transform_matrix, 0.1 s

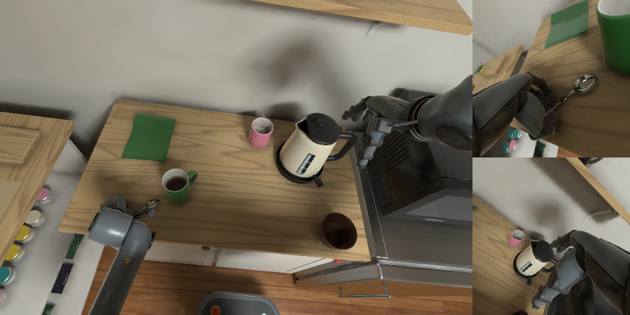R 505 -96 388, 0 0 -100, 100 0 0, 96, tips 17 -13 122, 29 106 123, 6 107 125, -18 107 121. L 392 443 1, -8 -6 -99, -78 -62 10, 8, tips 17 -29 108, 26 -64 109, 6 -43 75, -13 -41 66. Camera 194 178 767, 51 -6 -86, 7 -99 11
right matrix: 0.001 1.000 -0.001 0.505 1.000 -0.001 -0.005 -0.096 -0.005 -0.001 -1.000 0.388; gripper: 0.096; thumb: 0.017 -0.013 0.122; index: 0.029 0.106 0.123; middle: 0.006 0.107 0.125; ring: -0.018 0.107 0.121
left matrix: 0.619 -0.781 -0.082 0.392 -0.785 -0.616 -0.063 0.443 -0.001 0.103 -0.995 0.001; gripper: 0.008; thumb: 0.017 -0.029 0.108; index: 0.026 -0.064 0.109; middle: 0.006 -0.043 0.075; ring: -0.013 -0.041 0.066

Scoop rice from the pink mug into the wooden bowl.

right matrix: 0.001 1.000 0.000 0.505 1.000 -0.001 -0.003 -0.096 -0.003 0.000 -1.000 0.388
left matrix: 0.619 -0.781 -0.082 0.392 -0.786 -0.616 -0.063 0.443 -0.001 0.103 -0.995 0.002; thumb: 0.017 -0.031 0.108; index: 0.025 -0.062 0.109; ring: -0.013 -0.041 0.067
